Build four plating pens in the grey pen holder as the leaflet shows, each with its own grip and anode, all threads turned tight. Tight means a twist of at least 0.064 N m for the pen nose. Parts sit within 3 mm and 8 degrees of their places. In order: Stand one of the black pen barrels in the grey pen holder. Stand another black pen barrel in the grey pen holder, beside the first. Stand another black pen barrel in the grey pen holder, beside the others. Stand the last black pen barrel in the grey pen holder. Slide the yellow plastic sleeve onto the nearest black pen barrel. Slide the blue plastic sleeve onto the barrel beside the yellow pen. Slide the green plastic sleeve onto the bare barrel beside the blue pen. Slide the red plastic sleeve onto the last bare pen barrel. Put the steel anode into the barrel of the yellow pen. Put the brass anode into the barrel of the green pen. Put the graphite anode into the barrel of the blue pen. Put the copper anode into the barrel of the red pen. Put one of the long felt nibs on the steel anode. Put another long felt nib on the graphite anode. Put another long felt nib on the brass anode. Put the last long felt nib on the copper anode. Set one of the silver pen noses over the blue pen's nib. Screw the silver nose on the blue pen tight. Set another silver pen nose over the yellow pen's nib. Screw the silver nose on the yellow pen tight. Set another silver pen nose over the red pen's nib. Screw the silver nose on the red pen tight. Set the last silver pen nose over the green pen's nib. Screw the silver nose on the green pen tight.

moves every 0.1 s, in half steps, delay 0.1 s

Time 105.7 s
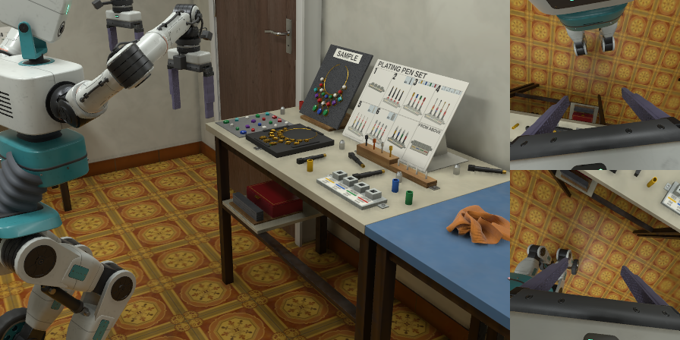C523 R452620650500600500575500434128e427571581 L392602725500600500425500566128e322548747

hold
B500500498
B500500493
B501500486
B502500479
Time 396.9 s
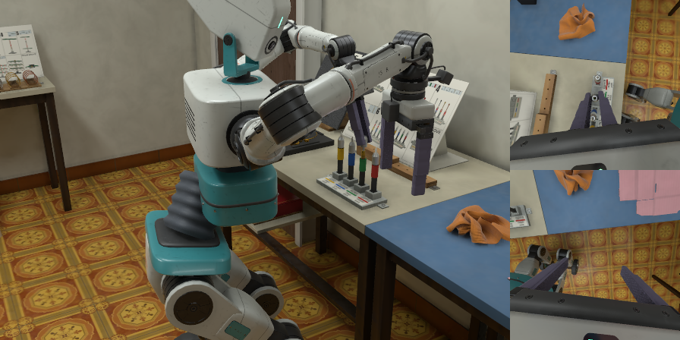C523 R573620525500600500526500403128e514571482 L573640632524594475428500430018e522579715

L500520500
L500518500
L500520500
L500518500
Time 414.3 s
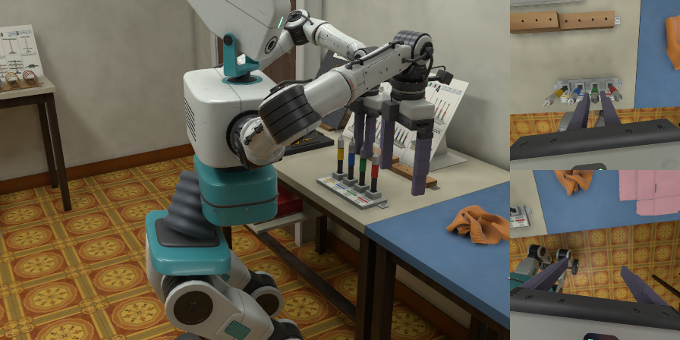C523 R573620525500600500526500403128e514571482 L572648632500600500565500424026e530569693

L500500500500394500500
L500500500500396500500
L500500500500406500500e485470478
L500500500500422500500
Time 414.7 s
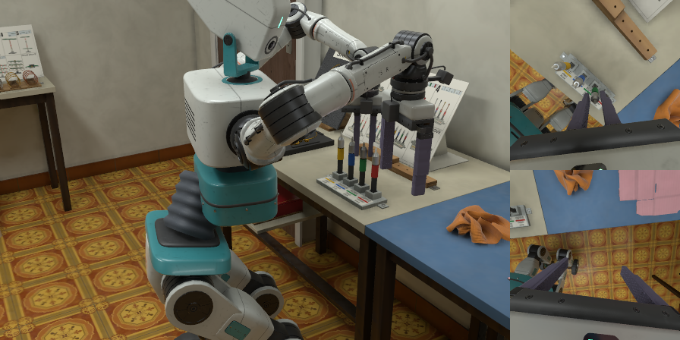C523 R573620525500600500526500403128e514571482 L572648632500600500600500493026e528563690

L500498500500456500500
L500500500500486500500
L500500500
L500500500500500500474
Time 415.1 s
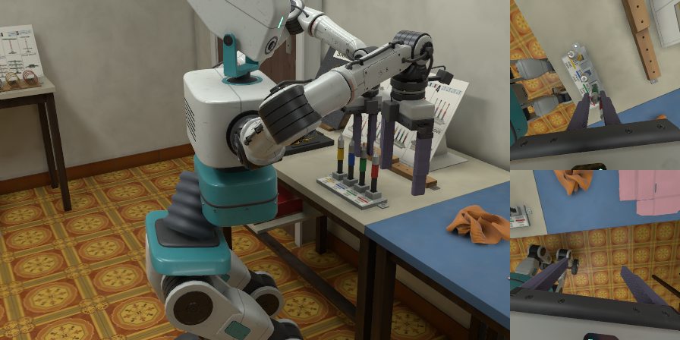C523 R573620525500600500526500403128e514571482 L572648632500600500598500522026e526560688

hold
hold
hold
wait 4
L500500500500532500500
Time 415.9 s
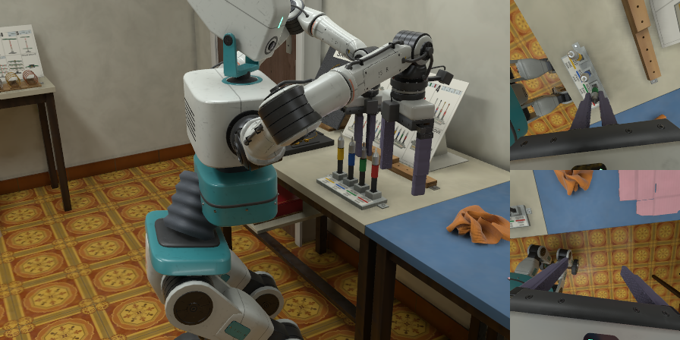C523 R573620525500600500526500403128e514571482 L572648632500600500598500522018e526560688

L500500500500566500500
L500500500500588500500
L500500500500600500500
L500500500500606500500
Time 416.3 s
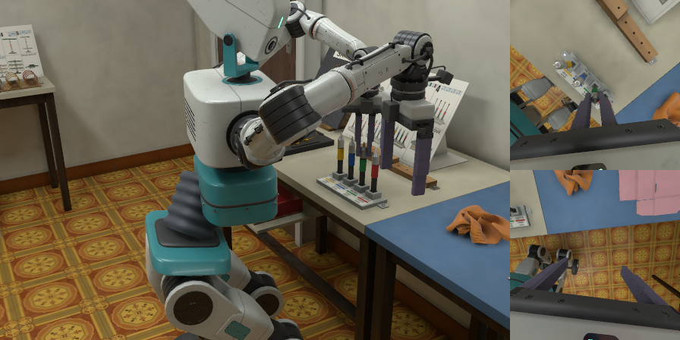C523 R573620525500600500526500403128e514571482 L572648632500600500598500480018e527563690

L500500500500608500500
L500500500500608500500
L500500500500608500500
L500500500500608500500e509522509
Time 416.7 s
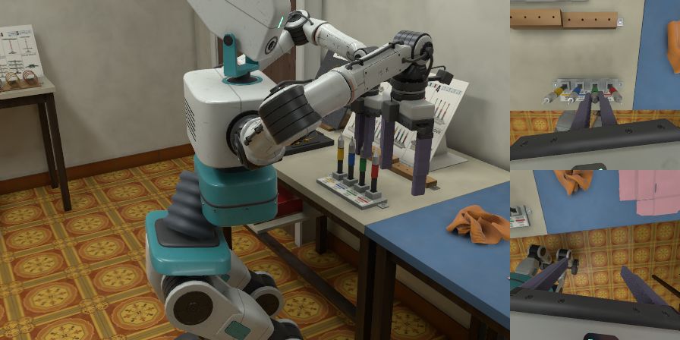C523 R573620525500600500526500403128e514571482 L572648632500600500553500415018e530570694

L500500500500608500500
L500500500500608500500
L500500500500608500500
L500500500500606500500
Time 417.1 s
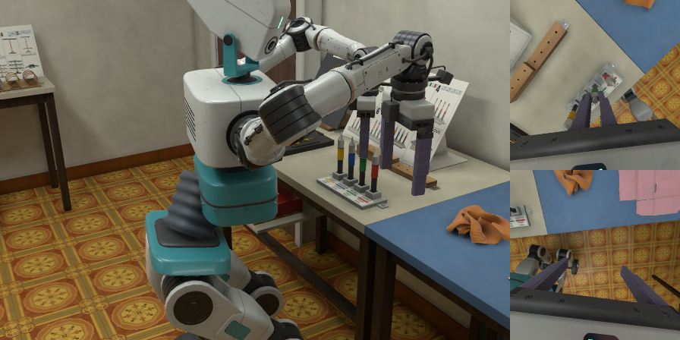C523 R573620525500600500526500403128e514571482 L572648632500600500474500404018e533575696

L500502500500606500500e507518505
L500502500500608500500
L500500500500608500500
L500500500500608500500
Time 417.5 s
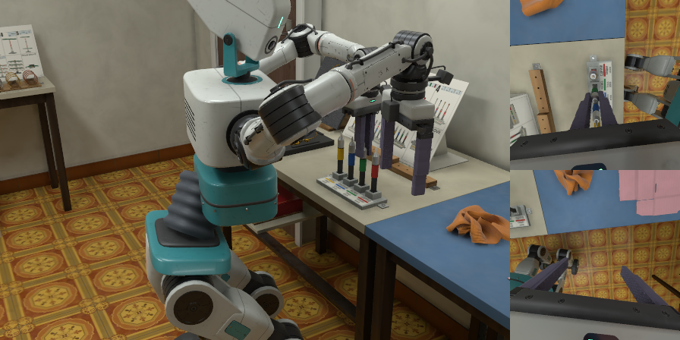C523 R573620525500600500526500403128e514570482 L572648632500600500412500453018e534580697

L500500500500608500500
L500500500500608500500
L500500500500608500500e504514501
L500500500500608500500
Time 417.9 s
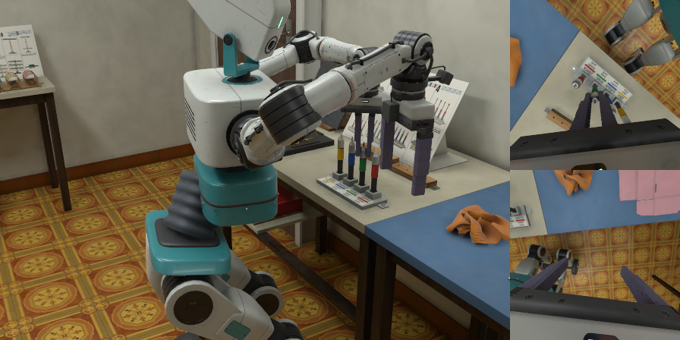C523 R573620525500600500526500403128e514571482 L572648632500600500405500532018e536585698

L500500498500608500500
L500500500500608500500
L500500500500608500500
L500500500500608500500
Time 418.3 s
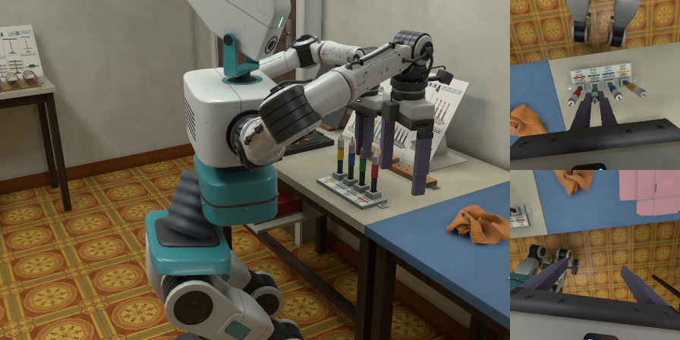C523 R573620525500600500526500403128e514571482 L572648632500600500459500591018e537589698

L500500498500604500500e504508497
L500500498502594500500
L500500500500578500510
L500500500500544500508
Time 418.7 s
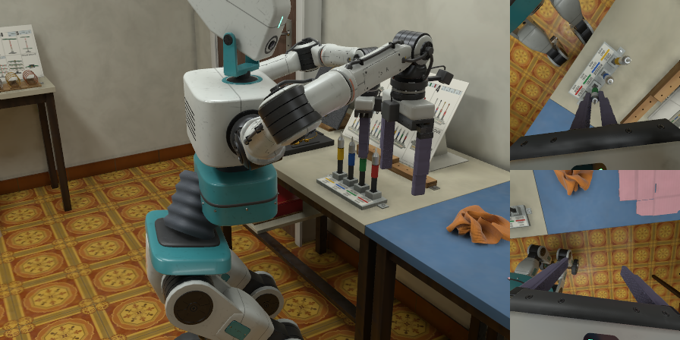C523 R573620525500600500526500403128e514570482 L572648632500600500534500594018e538591698

L500500500500514500500
hold
L500500500500494500500
L500500500500468500500
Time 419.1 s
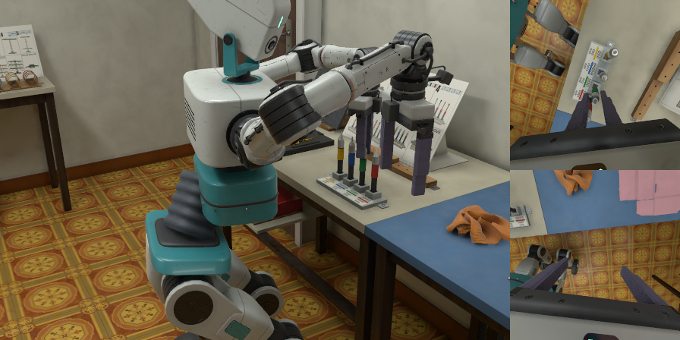C523 R573620525500600500526500403128e514570482 L572648632500600500552500585028e538592698

L500500500500438500500
L500500500500414500500
L500500500500398500500
L500500500500392500500e494480501
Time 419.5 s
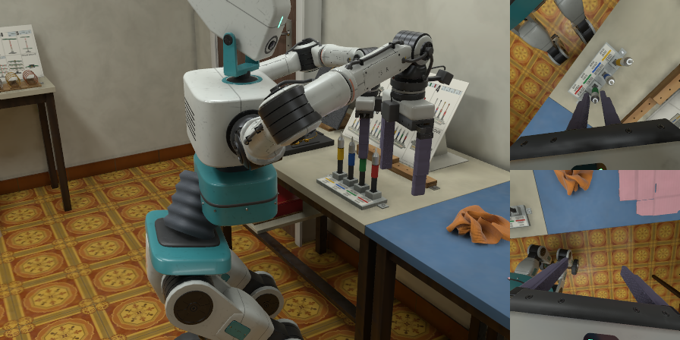C523 R573620525500600500526500403128e514570482 L572648632500600500503500600026e538590698

L500500500500392500500
L500500500500392500500
L500500500498392500500
L500500500498392500500
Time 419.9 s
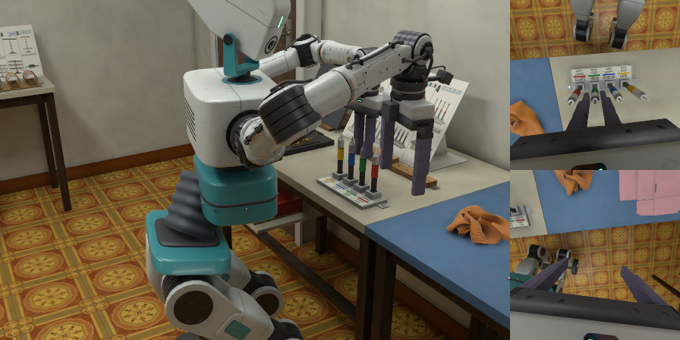C523 R573620525500600500526500403128e514570482 L572648632500600501429500570026e537586698

L500500500500392500500e492478499
L500500500500392500500
L500498500500394500500
L500500500500394500500
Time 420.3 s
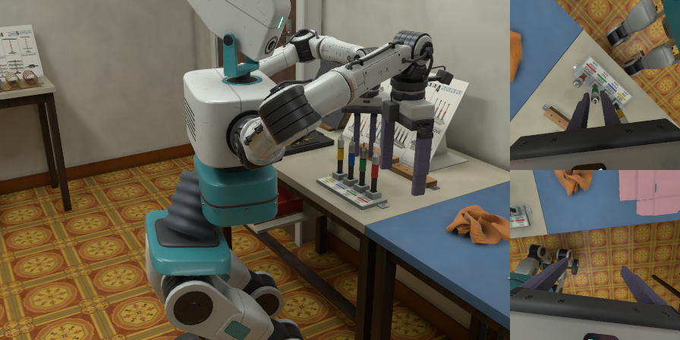C523 R573620525500600500526500403128e514571482 L572648632500600500400500506026e535583698

L500500500500392500500
L500500500500392498500
L500500500500392498500e489472495
L500500500500392500500
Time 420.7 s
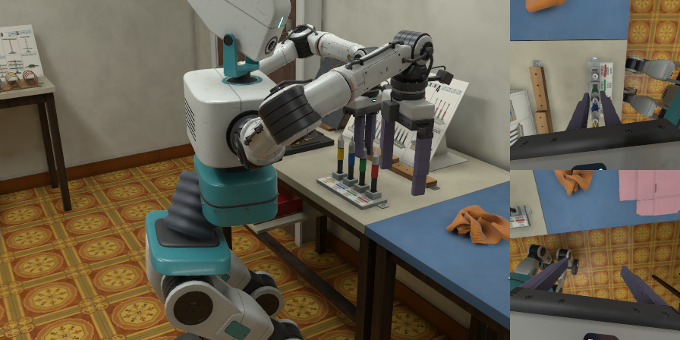C523 R573620525500600500526500403128e514571482 L572648632500600500427500432026e534579697

L500500500500392500500
L500500500500392500500
L498500500500392500500
L500500500500392500500
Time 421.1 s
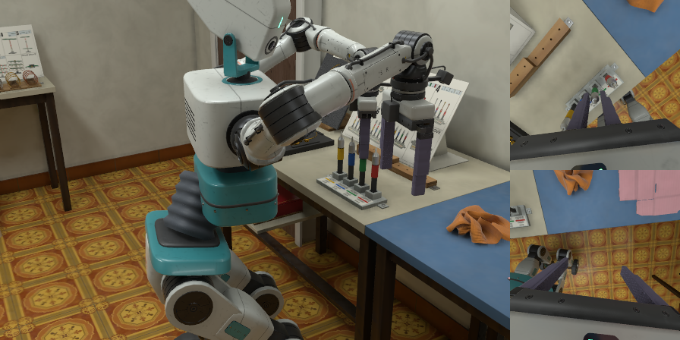C523 R573620525500600500526500403128e514571482 L572648632500600500500500400026e532574695

L500500500500392500500e486468488
L500500500500392500500
L500498500500392500500
L500500500500392500500
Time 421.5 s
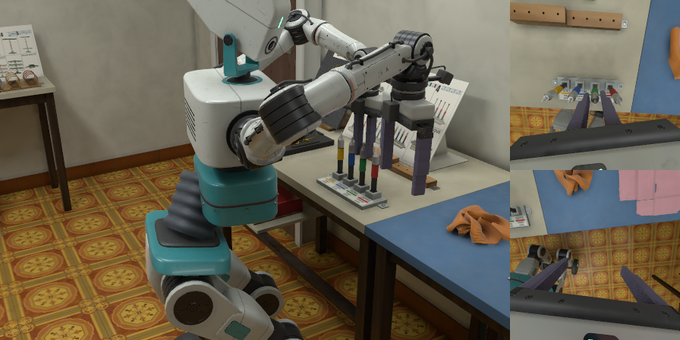C523 R573620525500600500526500403128e514571482 L572648632500600500573500432026e530568693

L500500500500396500500
L500500500500408500500
L500500500500424500500
L500500500500454500500
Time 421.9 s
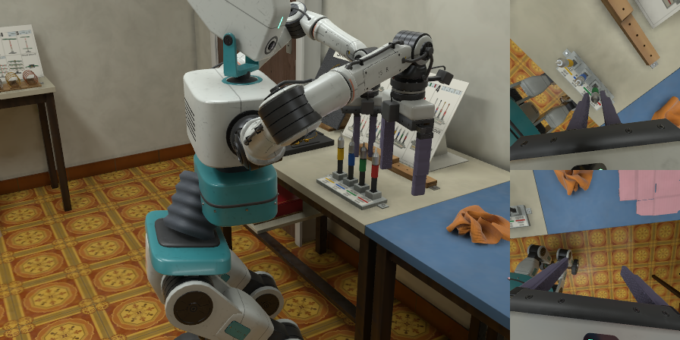C523 R573620525500600500526500403128e514571482 L572648632500600500600500502026e527562690

hold
hold
L500500500500502500474
hold
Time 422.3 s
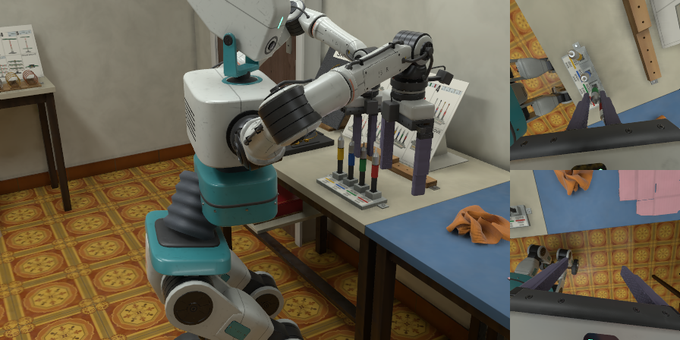C523 R573620525500600500526500403128e514571482 L572648632500600500597500522026e526561689

L500500500500500500500
hold
hold
hold
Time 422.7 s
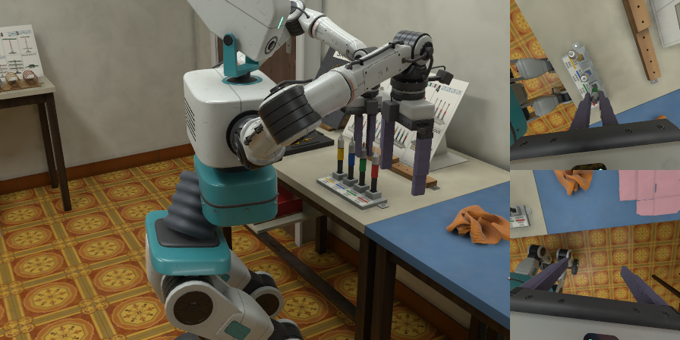C523 R573620525500600500526500403128e514571482 L572648632500600500598500522018e526561689

hold
hold
L500500500500532500500
L500500500500566500500
L500500500500590500500
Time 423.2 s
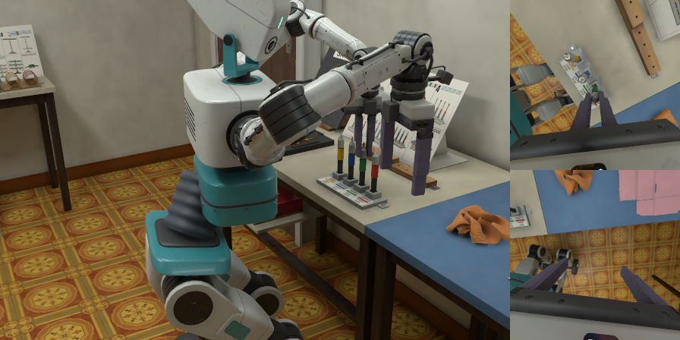C523 R573620525500600500526500403128e514571482 L572648632500600500600500506018e527561689

L500500500500602500500
L500500500500608500500
L500500500500608500500e510522513
L500500500500608500500
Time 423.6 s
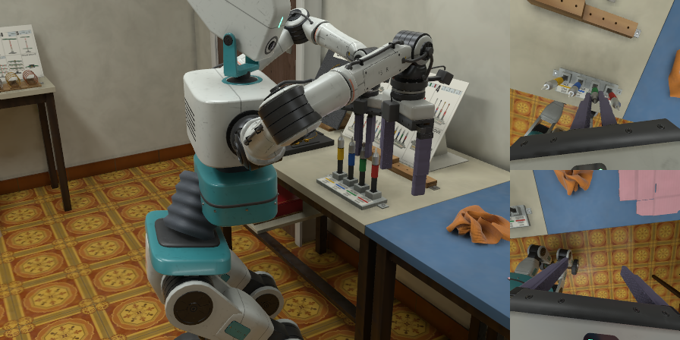C523 R573620525500600500526500403128e514571482 L572648632500600500575500434018e530568693

L500500500500610500500
L500500500500610500500
L500500500500610500500
L500500500500610500500
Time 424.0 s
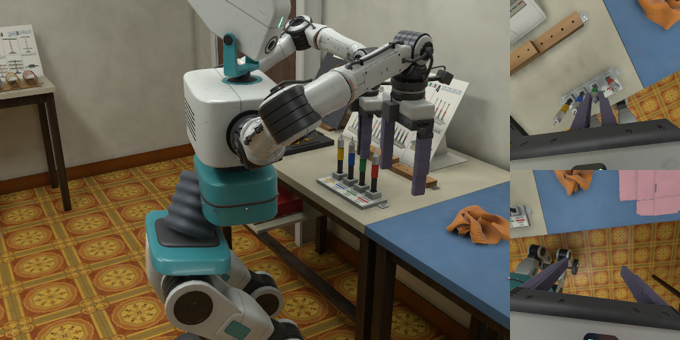C523 R573620525500600500526500403128e514571482 L572648632500600500503500400018e532573695

L500500500500608500500
L500500500500608500500e505518507
L500500500500610500500
L500500500500610500500
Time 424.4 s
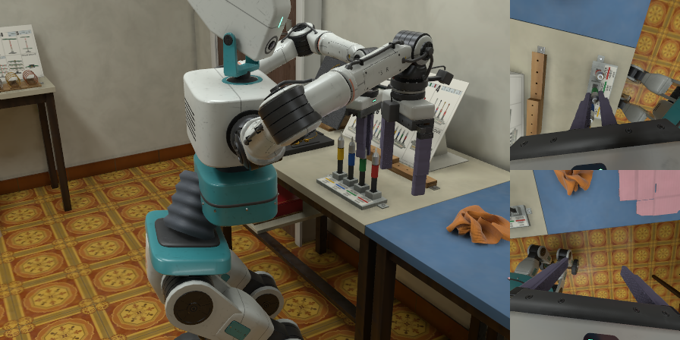C523 R573620525500600500526500403128e514571482 L572648632500600500428500430018e534578697

L500502500500610500500
L500502500500610500500
L500500500500608500500e506518501
L500500500500608500500
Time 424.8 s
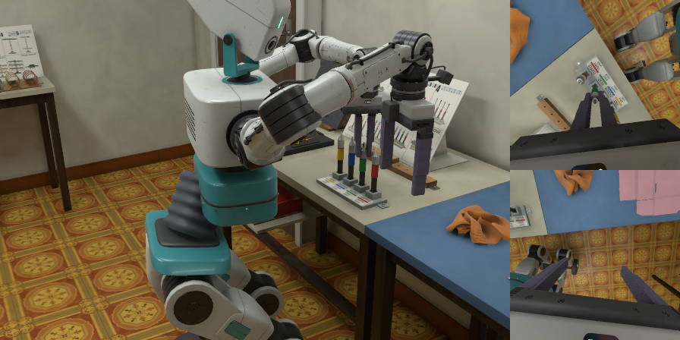C523 R573620525500600500526500403128e514571482 L572648632500600500401500516018e536584698

L500500500500610500500
L500500498500610500500
L500500498500610502500e504512499
L500500500500610502500
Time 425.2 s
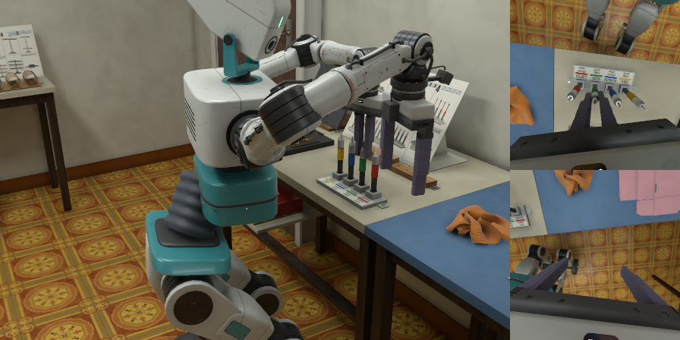C523 R573620525500600500526500403128e514571482 L572648632500600500437500578018e537588698

L500500500500606500500
L500500500500596500500
L500500500500580500500
L500500500500546500500
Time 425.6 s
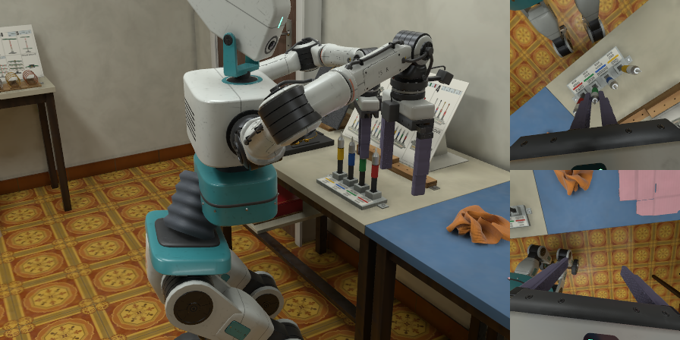C523 R573620525500600500526500403128e514571482 L572648632500600500507500600018e537591698

L500500500500516500500
hold
hold
L500500500500500500512
hold
